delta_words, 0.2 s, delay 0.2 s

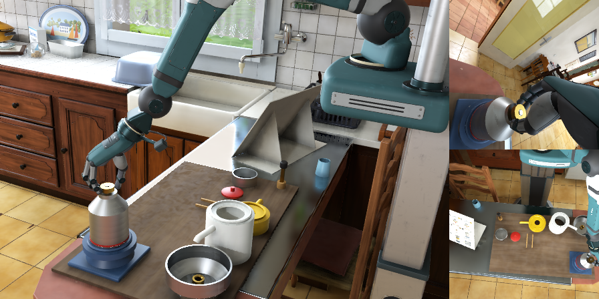R -251 531 992, -8 98 17, -91 0 -41, 30, tips 15 19 125, 24 63 126, 7 64 126. Camera 750, 2 39 92, 100 -6 0

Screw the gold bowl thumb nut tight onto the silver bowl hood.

R right 1 tipaway 0 close 19t502531491i498486494m499485494
